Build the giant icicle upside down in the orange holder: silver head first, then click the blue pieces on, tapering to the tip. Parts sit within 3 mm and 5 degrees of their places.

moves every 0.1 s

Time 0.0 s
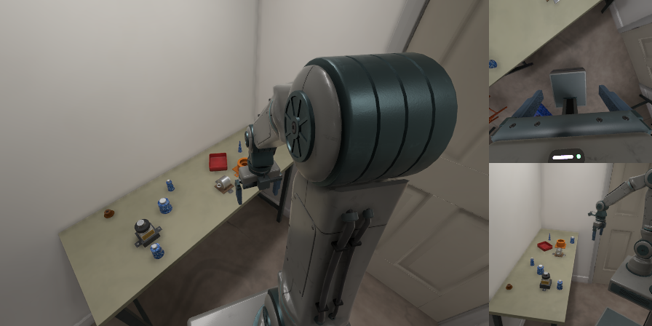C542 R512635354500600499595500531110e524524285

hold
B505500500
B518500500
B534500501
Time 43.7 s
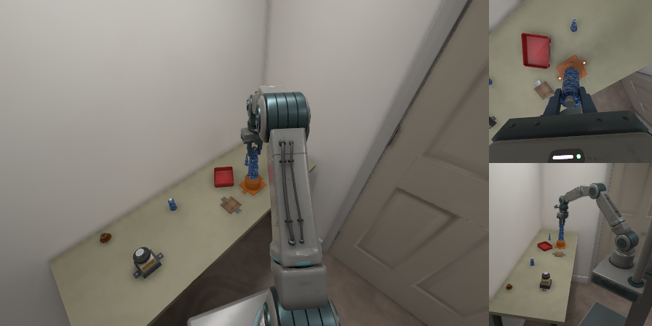C542 R511647425496600501595504531033e520556344

R500504499498500499528
R500502499
hold
hold
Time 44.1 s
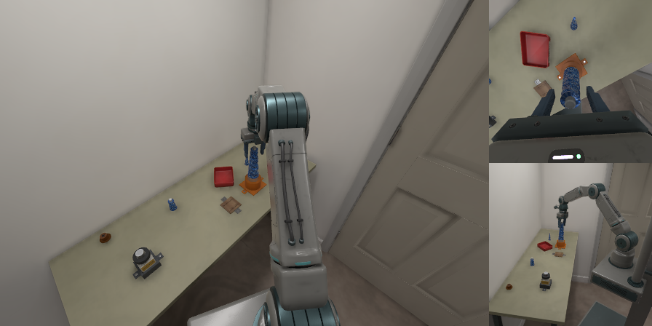C542 R511647423497600499595503531061e520556343

R500498500
R500489501
R500477500
R497462499
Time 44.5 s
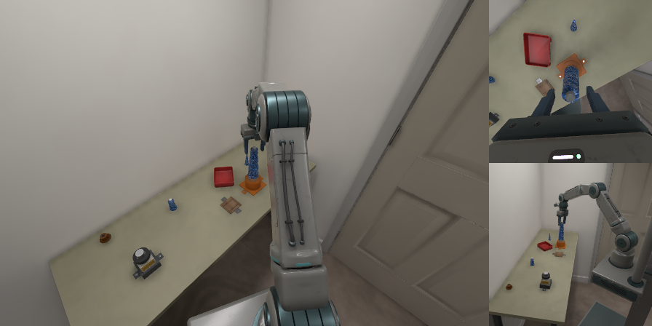C542 R511641423497600499595503531061e520555342

R492452497
R481451493
R471457489
R460473485
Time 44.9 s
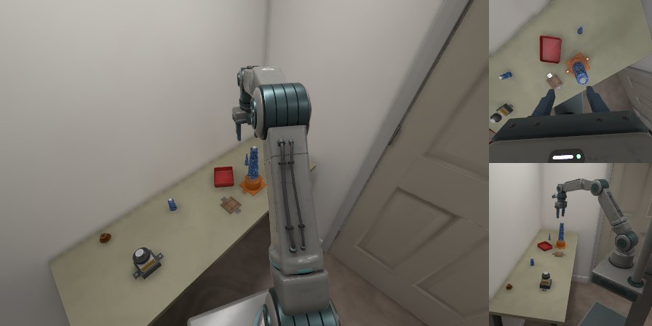C542 R502622420497600500595503531061e517549336

R451490481
R448508480
R449518480
R452525481500500499500
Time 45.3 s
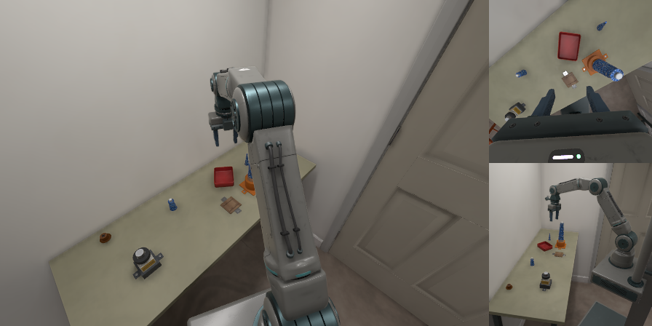C542 R481625412497600499595503531061e509546331

R453528482
R454531483
R456533483501500500500
R457534483
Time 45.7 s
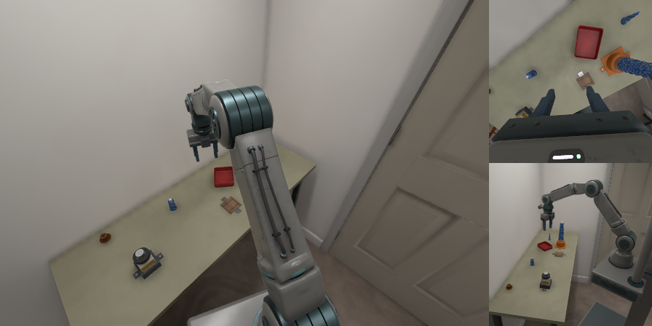C542 R462639404499600500595501531061e499549331

R457534483
R457535483500500499500
R457535484
R457536483
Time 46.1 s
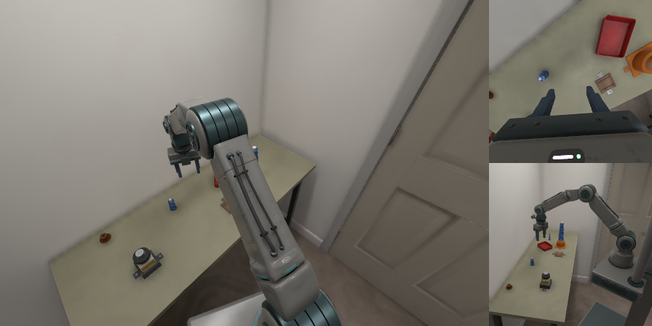C542 R443653397500600500595500531061e488555332

R459536484
R459537484
R461538484500499500500
R466537486
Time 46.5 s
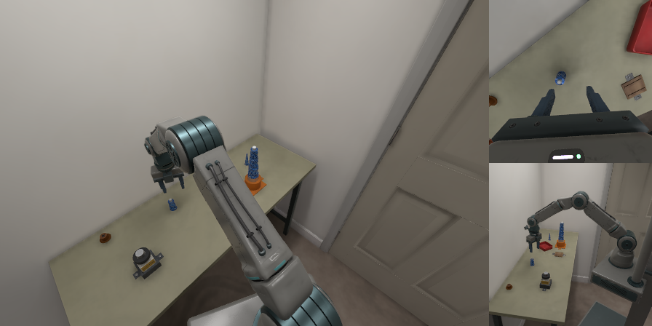C542 R427669390500600500595500531061e477565333

R474534490
R485524495
R495514498
R500506499
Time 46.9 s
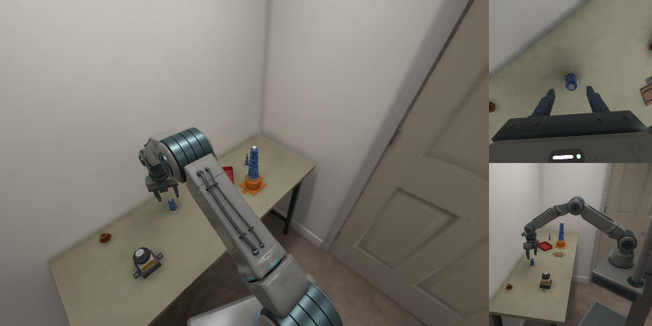C542 R421678388500600500595500531061e471573334

R501503500
hold
R500500500
hold
hold
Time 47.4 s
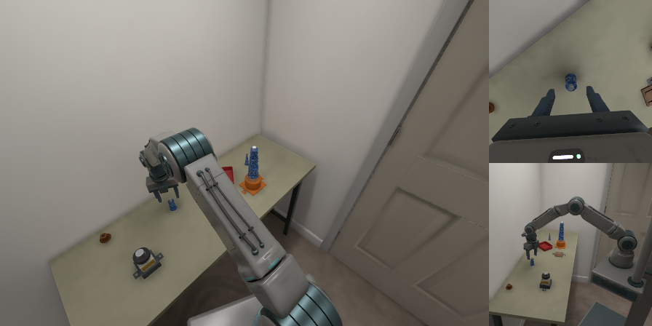C542 R421679388500600500595500531061e471573334

R501509501
R501519502
R501523503
R501520502500500500480
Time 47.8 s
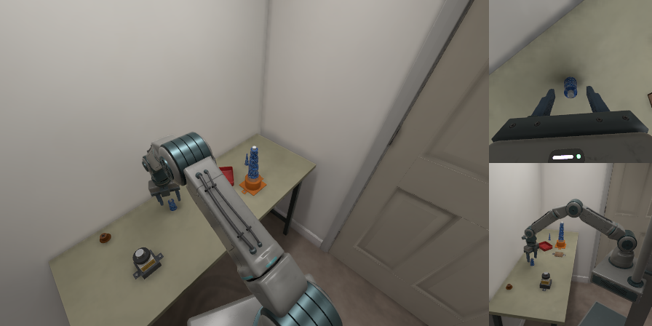C542 R421686389500600500595500531056e470577335

R501518500
R500515500
R500509500
hold
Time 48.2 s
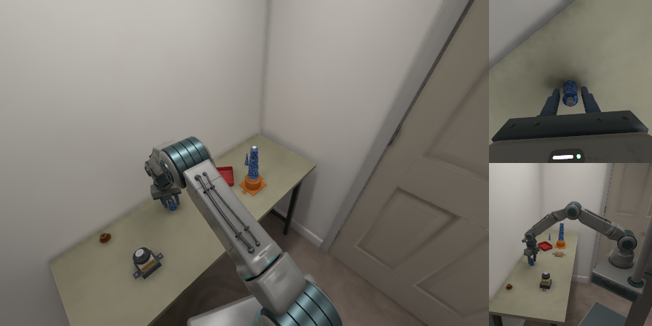C542 R422691389500600500595500531041e468581337

hold
R500499500500500500460
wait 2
R500500500
R500498500
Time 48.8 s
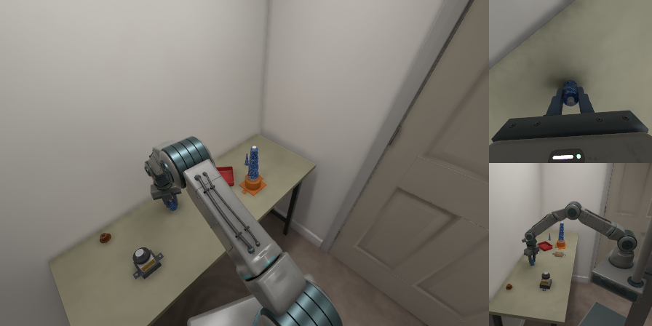C542 R421691389500600500595500531027e468581337

R501490501
R505479502
R516468506500501500500
R527462510500502500500
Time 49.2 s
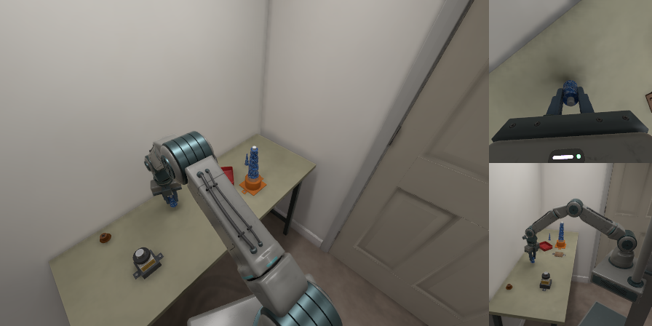C542 R424683390500600500595500531026e471575336

R536461514500503500500
R540463515500504500500
R543465516500506500500
R544466516500508499500
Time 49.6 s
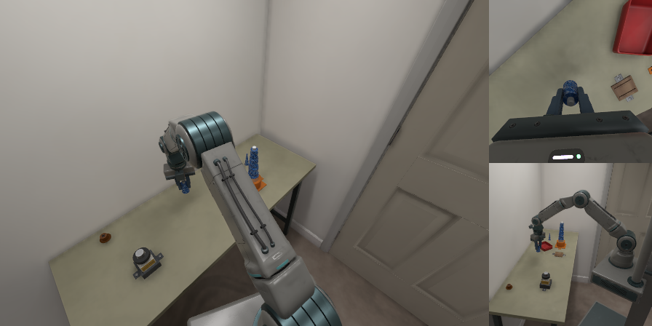C542 R440668396500600500597500525026e483563335

R544467517500509499500
R544468517499510500500
R545469517499511500500
R545469517500511500500
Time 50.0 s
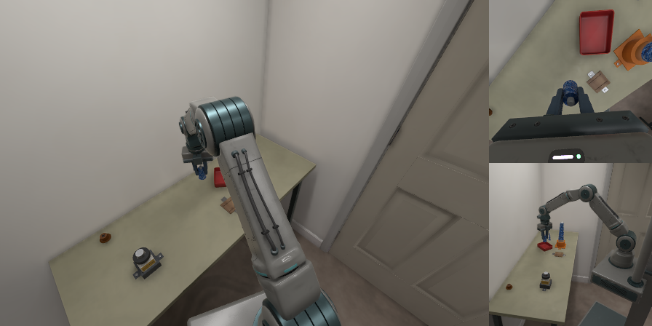C542 R459654404500600500599500511026e493555334

R545469517500511500500
R546470518500511500500
R546471518500511500500
R546471518500511499500
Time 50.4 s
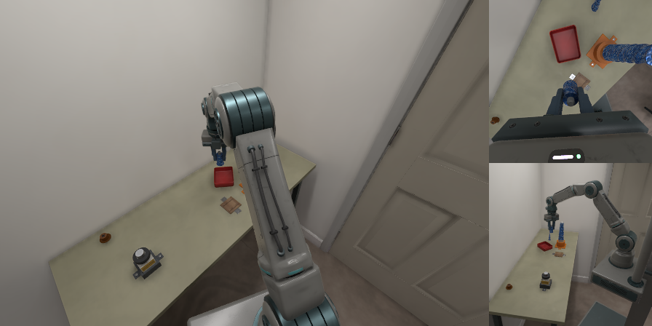C542 R478641411500600500600500495026e502550333

R546471517500509499500
R546472518500508500500
R547474518500506500500
R546477517500505500500
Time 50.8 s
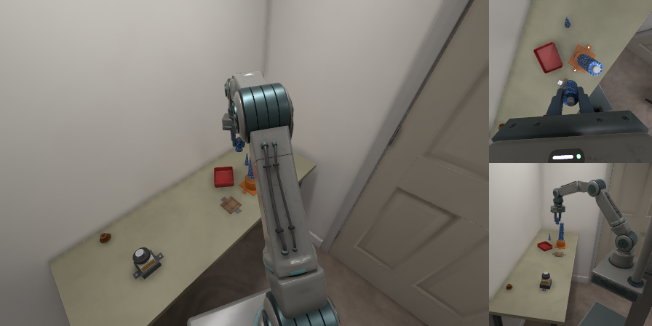C542 R498629418500600500598500483026e510549335

R540485515500503500500
R532494512500502500500
R518503507
R506507503
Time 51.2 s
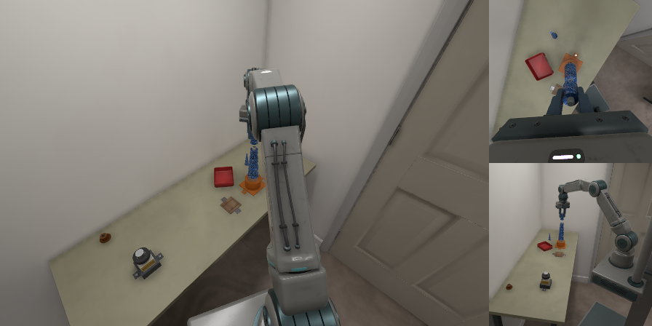C542 R511626423500600500598500479026e516551338

R500506500
R500503500
hold
hold
hold
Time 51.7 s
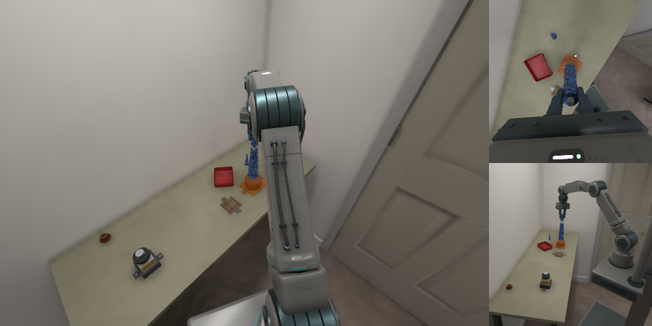C542 R512628424500600500598500480026e516551338

R500506499
R500511498
R500514499
R500513500
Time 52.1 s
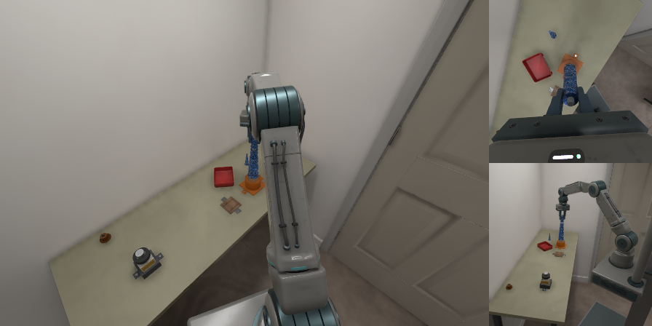C542 R512631423500600500598500480026e516552338

R500510500
R500506500
R500504500
R500505500
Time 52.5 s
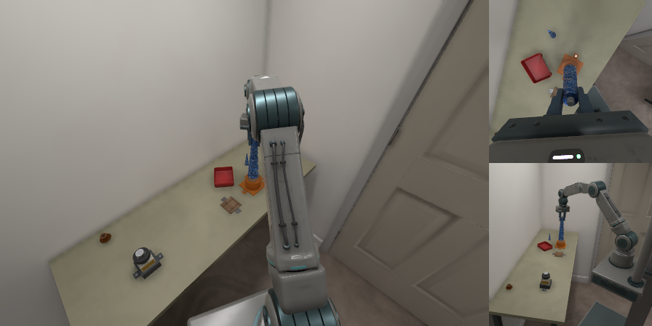C542 R511634424500600500598500479026e515552339

R500507500
R500509500
hold
hold
R500510500
R500512500
hold
hold
R500514500
R500515500
hold
hold
R500517500
R500518500
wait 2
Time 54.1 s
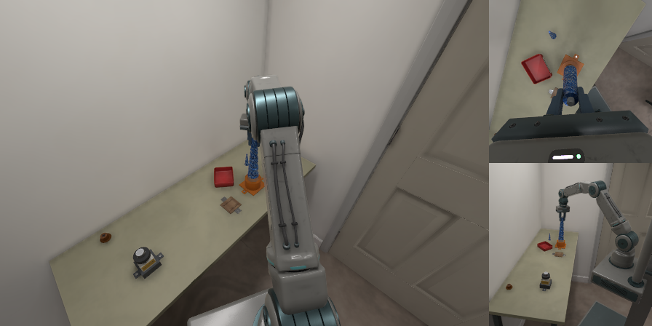C542 R511634424500600502598501480026e515552340

R500519500
hold
R500520500
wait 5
R501520500
hold
R501521500
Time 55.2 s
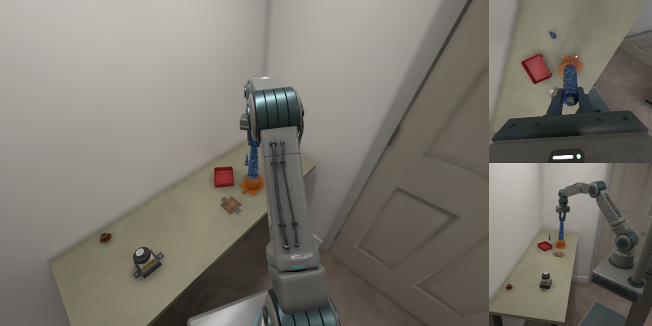C542 R511634424500600502598501480026e515552340

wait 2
R500512500
R500504500498500500528
R501502500
hold
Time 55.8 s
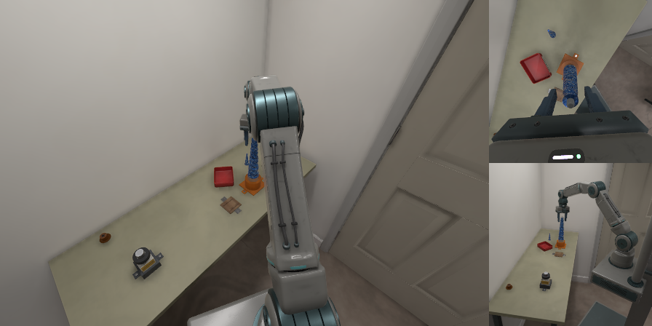C542 R512635423500600500598500480054e516553339

R500498499
R500498500
R499491500
R500480500
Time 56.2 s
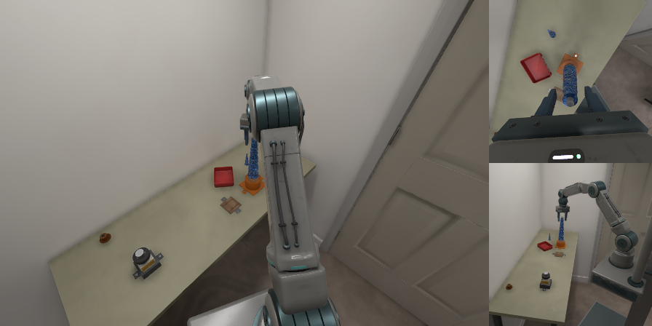C542 R512633423500600500598500480054e516552339

R498466501501501499500
R495459502502501499500
R488461504504502498500
R481471507506503498500
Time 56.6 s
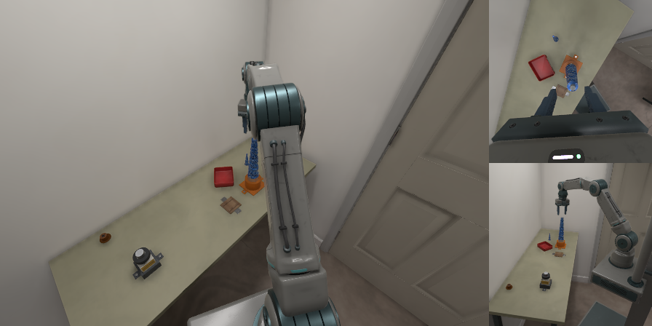C542 R509618424502600503597499478054e514549336

R473494511508505497500
R469516513510506496500
R470533516512507495500
R474540518513507495500
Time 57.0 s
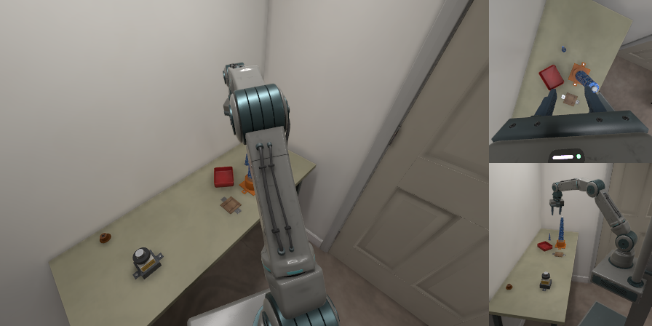C542 R498622430508598516595497469054e506550335

R482543522514507495500
R490543526514508495500
R500543529514508495500
R508543531514507495500
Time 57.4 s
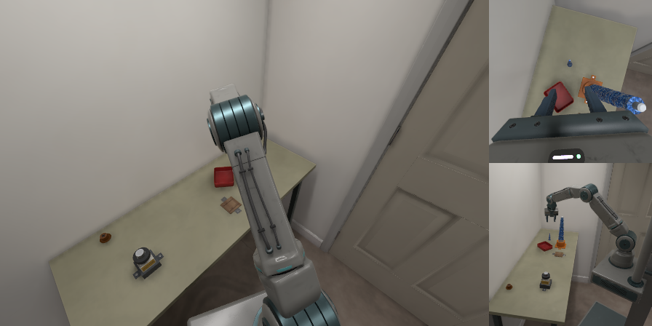C542 R493640440518593533591497458054e496558339

R513542531513507495500
R514542529512506495500
R514545526509505496500
R512545523507503498500
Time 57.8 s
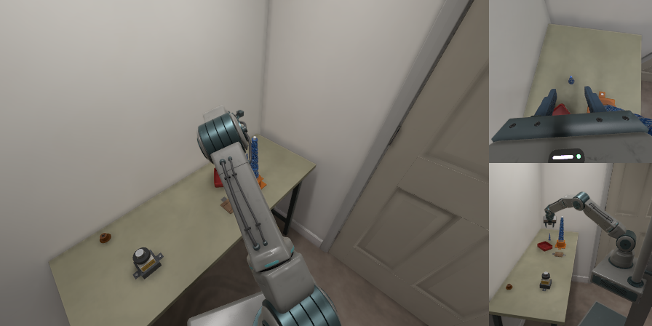C542 R498658452528585545586499449054e489573346

R511542518505502499500
R509536513503501499500
R505524507
R502513503
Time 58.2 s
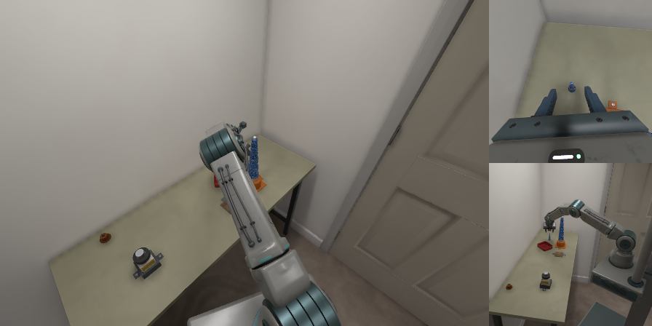C542 R502673458530582548585500447054e488585351

R501505502
hold
R501502500
hold
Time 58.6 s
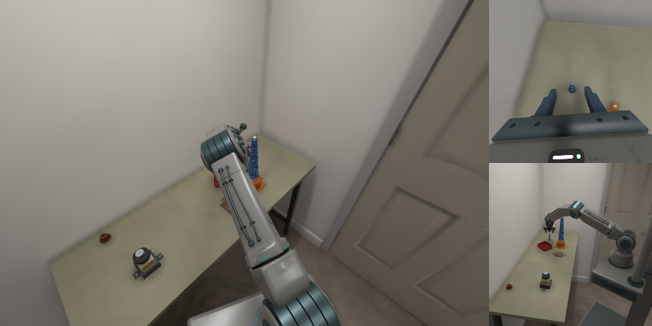C542 R502675459530582549585500447054e488587352

hold
hold
R503508503
R506516506
R508524509
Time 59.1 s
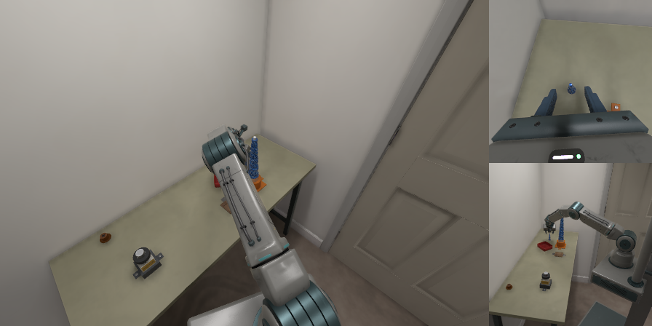C542 R503678460530582549585500447054e488590354

R508526509
R506525507
R504520506500500500480
R502516505
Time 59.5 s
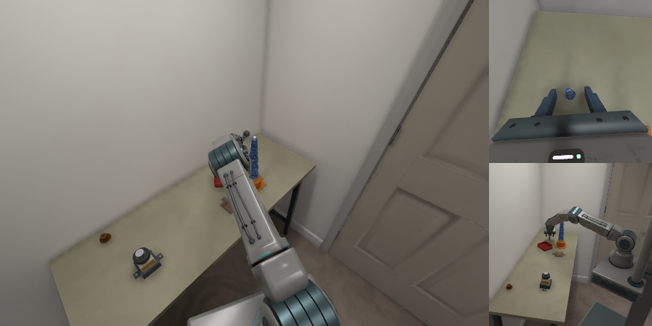C542 R506688463530582548585500447049e491599357

R502514504
R502508502
R501503500
hold
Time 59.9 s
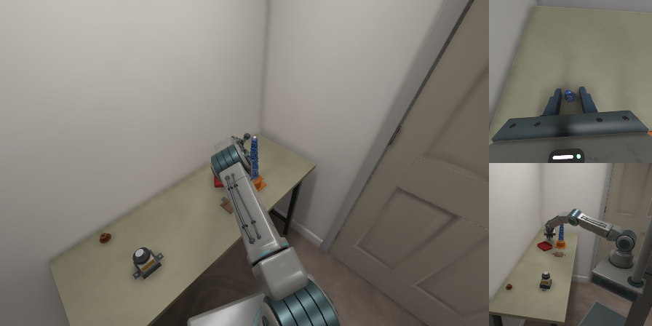C542 R506692464530582548585500447034e492603358

R500499500500500500466
hold
hold
R500500500
R500498500
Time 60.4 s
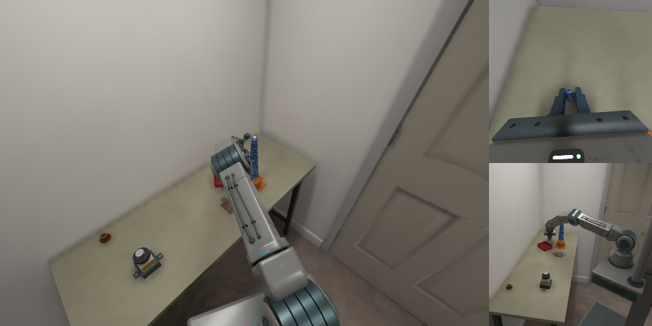C542 R506692464530582548585500447018e492603358

R499489500
R498478498
R491465492
R484456486
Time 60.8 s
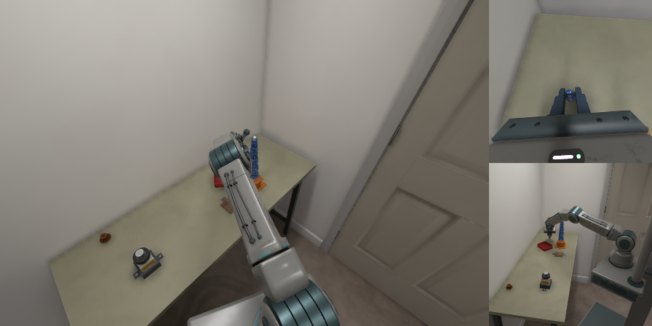C542 R505684463530582549585500447018e490595356

R476453481
R472455477
R470458475
R469458474
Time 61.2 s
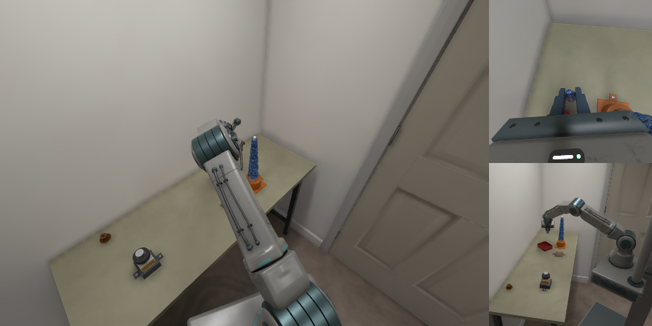C542 R494664454530582549585500447018e483579346

R473457473
R478455472
R489453473
R499451474
